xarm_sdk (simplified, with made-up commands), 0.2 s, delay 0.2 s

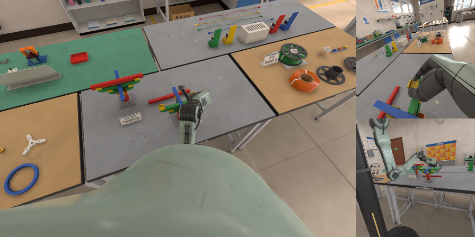R 633 18 206, 59 40 -71, 54 -84 -3, 14, tips 21 33 149, 21 76 151, 8 55 75, -13 51 67. Base. Head 10 60. Camera 96 11 870, 49 9 -87, 17 -98 0
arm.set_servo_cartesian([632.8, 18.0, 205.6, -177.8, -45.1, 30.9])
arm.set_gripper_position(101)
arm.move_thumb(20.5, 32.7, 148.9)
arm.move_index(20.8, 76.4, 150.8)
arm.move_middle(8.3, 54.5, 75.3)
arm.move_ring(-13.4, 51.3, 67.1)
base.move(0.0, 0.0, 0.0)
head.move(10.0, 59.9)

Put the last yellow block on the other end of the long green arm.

arm.set_servo_cartesian([645.1, -15.8, 201.0, -178.4, -45.1, 29.0])
arm.set_gripper_position(0)
arm.move_thumb(21.5, 43.2, 146.9)
arm.move_index(21.8, 66.4, 147.8)
arm.move_middle(8.3, 54.2, 75.9)
arm.move_ring(-13.5, 51.3, 67.1)
